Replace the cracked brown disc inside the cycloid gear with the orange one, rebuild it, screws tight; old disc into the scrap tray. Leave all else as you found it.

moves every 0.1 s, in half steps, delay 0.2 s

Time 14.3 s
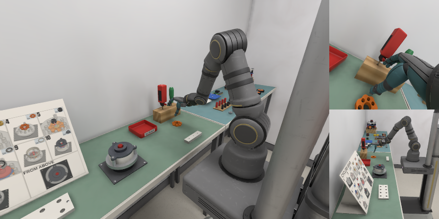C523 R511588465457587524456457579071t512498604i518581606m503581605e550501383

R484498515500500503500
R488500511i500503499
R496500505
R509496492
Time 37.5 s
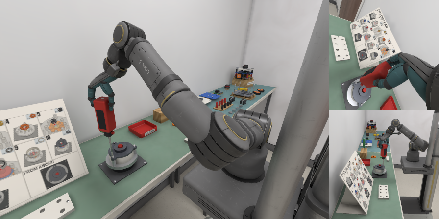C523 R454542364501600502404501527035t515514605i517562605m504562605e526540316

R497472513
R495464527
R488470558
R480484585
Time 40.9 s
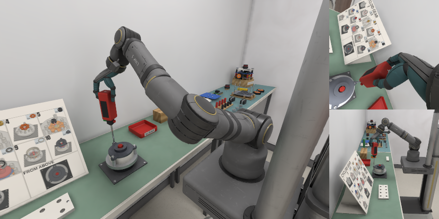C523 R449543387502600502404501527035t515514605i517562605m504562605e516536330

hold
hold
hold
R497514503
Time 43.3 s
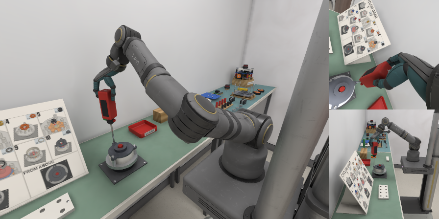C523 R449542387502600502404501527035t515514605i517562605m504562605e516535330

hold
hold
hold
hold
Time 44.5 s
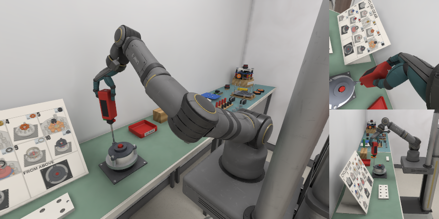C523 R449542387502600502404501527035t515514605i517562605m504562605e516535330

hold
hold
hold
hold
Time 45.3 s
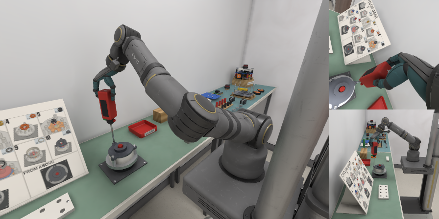C523 R448541387502600502404502527036t515514605i518562605m504562605e516535331

R532466546500508500500
R550476574500512500500
R564482597500514500500
R572486609500516500500
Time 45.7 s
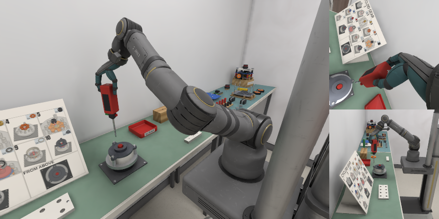C523 R452536393502600502405502531036t515514605i518562605m504562605e516531334

R573490612500518500500
R573492615500518500500e487486555
R570496618500518500500
R569498619500516500500
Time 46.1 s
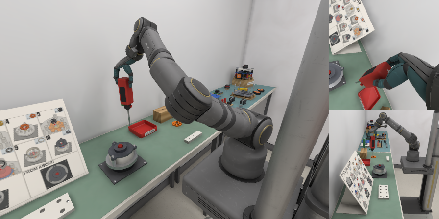C523 R464535411502600502408502540035t515514605i518562605m504562605e515528342

R566502620501516498500
R563504620501518498500
R561506623501518498500
R558506623502518501500
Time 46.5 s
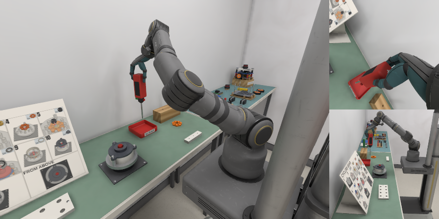C523 R476535431503600501413502549035t515514605i518562605m504562605e513525354

R558508623502518501500
R556510622502516501500e509502594
R555512623500516500500
R555514623500516500500
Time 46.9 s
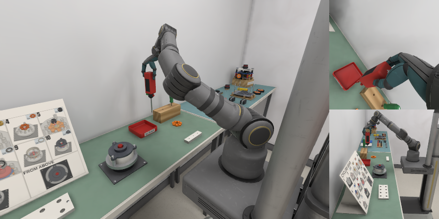C523 R485537452503600501418502557035t515514605i518562605m504562605e514524369

R553514619500516500500
R550512611502514501500
R538512585502512501500
R526514556
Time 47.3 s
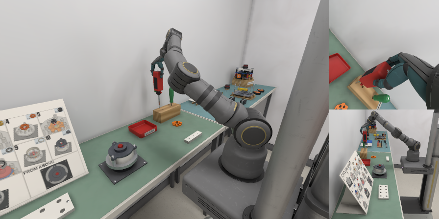C523 R494539472504600500424503565035t515514605i518562605m504562605e519525387

R511514528
R504514511
hold
hold
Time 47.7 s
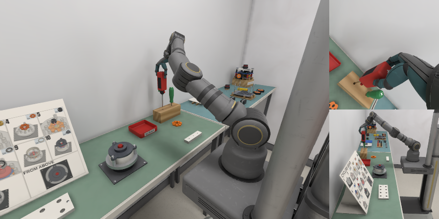C523 R497542480503600501426502567035t515514605i518562605m504562605e522526393

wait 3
R501498498
R503498497
hold
hold
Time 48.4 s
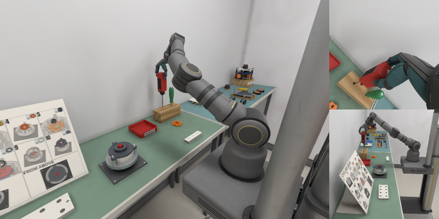C523 R497543480503600501426502567035t515514605i518562605m504562605e521526392

hold
R501502498
R501508498
R501514498
R501516498
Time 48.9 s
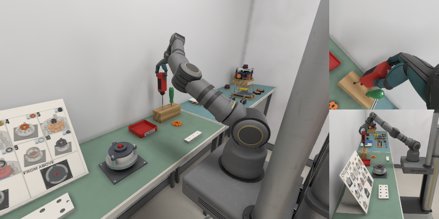C523 R498543479503600501426502567035t515514605i518562605m504562605e521526392

hold
R502504501
hold
hold
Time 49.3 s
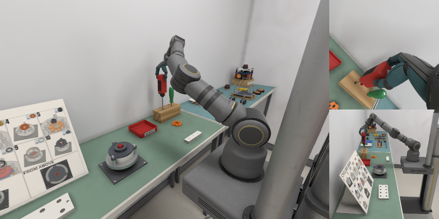C523 R498546479503600501426502567035t515514605i518562605m504562605e520527391

hold
R501514498
R501530498500502500500
R500548500
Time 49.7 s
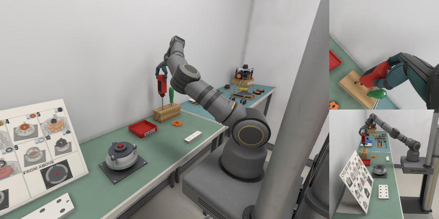C523 R498546479503600501426502567035t515514605i518562605m504562605e519527391

R500554500
R502556501e481526489
R501550498
R503536500
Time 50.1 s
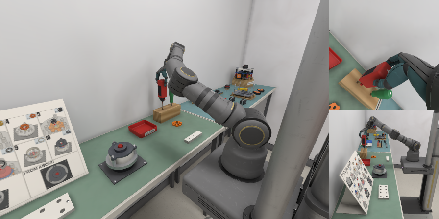C523 R497555479503600501426502568035t515514605i518562605m504562605e516530388

R502524501t501528492i499482495m500490497
Rt500510499i500494499m500496499
Rt500499500i500501500m500501500
Rt500499500
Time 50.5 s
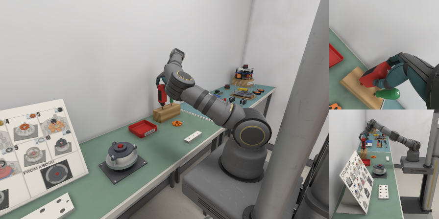C523 R498561479503600501426502568036t515513605i517562605m504562605e515533388

Rt500499500i500502500m500502500
Rt500499500i500502500m500503500
Rt500495499i500506500m500506500
Rt499491499i500511500m500510500
Rt498492500i500510500m500509500
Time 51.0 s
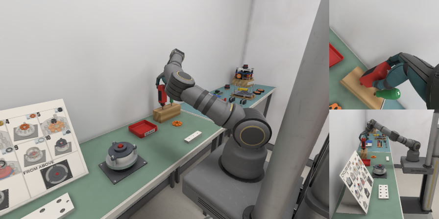C523 R498561479503600501426502568042t515510605i518565605m504566605e515533388

Ri500505500
Rt499499500
hold
R500496500
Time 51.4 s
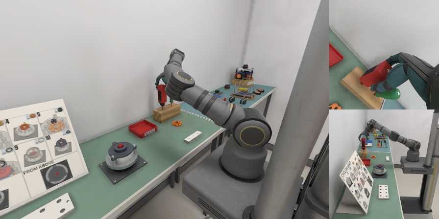C523 R498561479503600501426502568060t513502604i518575605m504575605e515533388

R500476500m499500500
R501454498
R503432497
R500424487
R501438453
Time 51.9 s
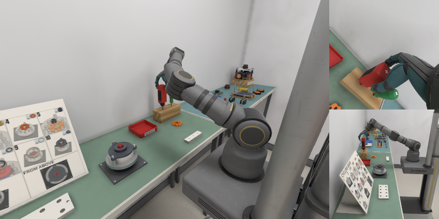C523 R498556479503600501426502568060t513503604i518575605m503575605e516530388

R499460415t500501500
R499482384e466492389
R500490368e467500375
R501494364e476508371
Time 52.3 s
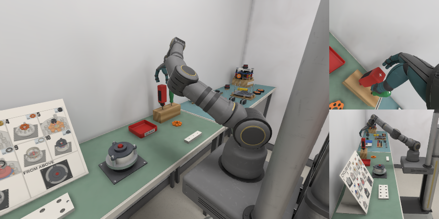C523 R497547470503600501426501568060t513503604i518575605m503575605e514527378

R499494365e484514374
R500496379
R500496398
R501498435
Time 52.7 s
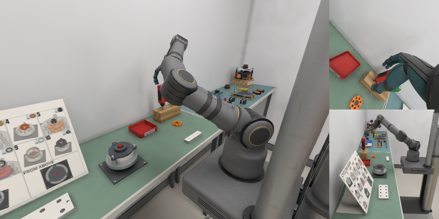C523 R497546448503600502426501568059t513503604i518575605m503575605e511529357

R502500467
hold
hold
hold
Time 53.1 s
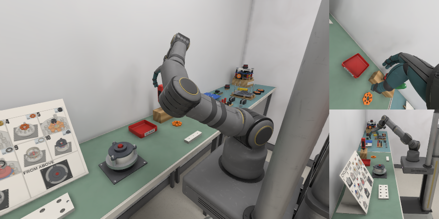C523 R497545437503600501426501568059t513503604i518575605m503575605e511530350

hold
hold
R500500503
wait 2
R499500504500500503500
R495500506499500507500
R487502512501500517500
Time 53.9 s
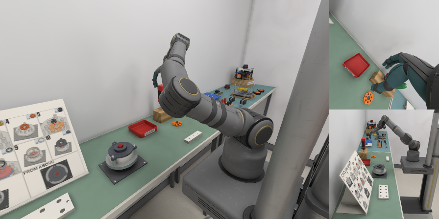C523 R497546437503600501426501568059t513503604i518575605m503575605e511530350

R477502517501502530500e511482496
R468500525501504545500e518472494
R461498530499508560500e525462492
R459498536496516573500e532454493
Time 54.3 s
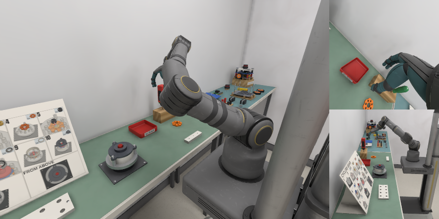C523 R493546439488599501427490568059t513503604i518575605m503575605e513528350

R461502540491526584500e538448493
R471508543483538591500e545444494
R485524545472552592500e552442497
R506554542460566587500e561438499
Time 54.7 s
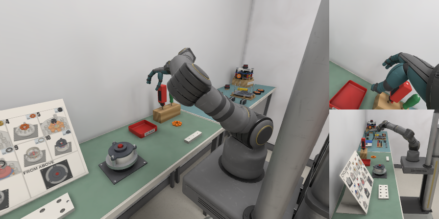C523 R485545445451587502443467575059t513504604i518575605m503575605e517522349

R521606528453574565500e567436507
R509646502465560520500e567440517
R477648472487528476500e560452525
R443620446507496443500e552462526
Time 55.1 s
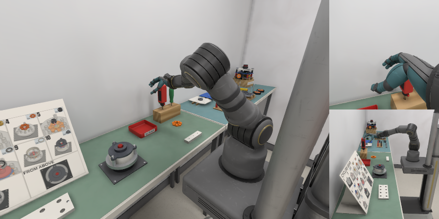C523 R485558451419557513495471596059t513504604i518575605m503575605e529509350

R425590428517474431500e549466526
R419566410521460429500e549468526
R421550393519450432500e549472526
R427534380518442436500e550474524
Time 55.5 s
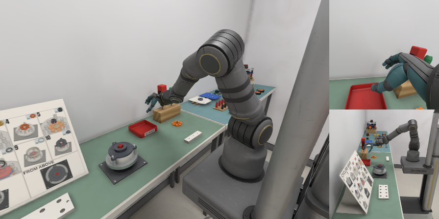C523 R477576443439578513482470594059t513504604i518575605m503575605e535504353

R436520369515436439500e550476524
R444504363514432446500
R455490362513430454500e548480520
R465480365513430461500
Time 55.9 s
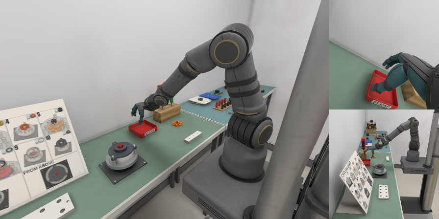C523 R464583419472596506438477575059t513504604i518575605m503575605e545499358

R475472369510432467500
R483466375506436474500
R489460377503442481500
R494460384498452487500
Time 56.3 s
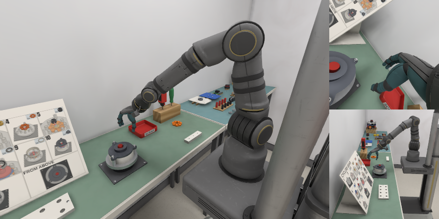C523 R459579396490599505410489543059t513504604i518575605m503575605e552497361

R495464401495464493500
R497474429494476498500
R500484460496488499500
hold
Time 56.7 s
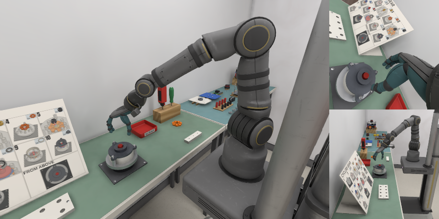C523 R458574380495600503403494522059t513504604i518575605m503575605e556496362

hold
hold
R500520506
R500542506
R500562503
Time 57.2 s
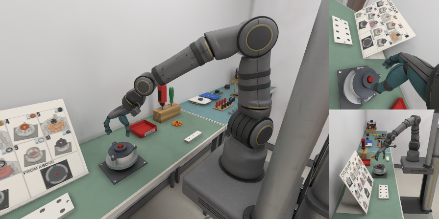C523 R458572376495600501402495519059t513504604i518575605m503575605e557495362

R500566503497500500500
R500560503
R502550504
R500532503
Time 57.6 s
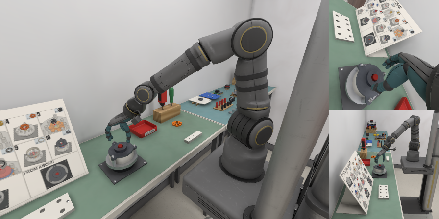C523 R458582376495600501402495519059t513504604i518575605m503575605e552497361

R502518501
hold
hold
hold
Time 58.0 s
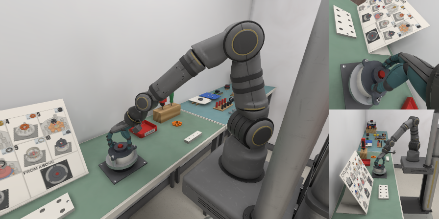C523 R458588377495600500402495519059t513504604i518575605m503575605e549497361

Rt500504500i500497500m500497500
Rt500506500i500495500m500495500
Ri500495500m500495500
Rt499506500i500495500m500495500
Rt499505500i500495500m500495500
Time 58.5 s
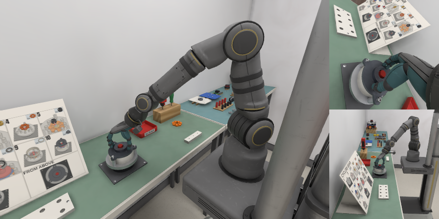C523 R458588377495600500402495519052t513507604i518572605m503572605e549497361

Rt500505500i500495500m500495500
Rt500499500i500498500m500495500
Rt500504500i500498500m500499500
Rt501512499i500493499m500497499
Rt501521496i500488498m501495498
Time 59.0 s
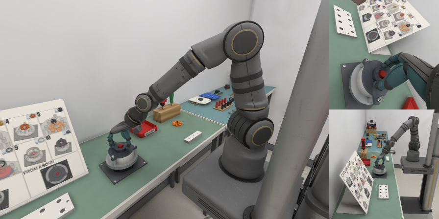C523 R458588377495600500402495519043t513511604i518567605m503567606e549497361

R500498503t501521496i500488498m501494498
R500492503t502522496i499486498m500492498
R500482503t502521496
R499470502
R500460503
R495454506
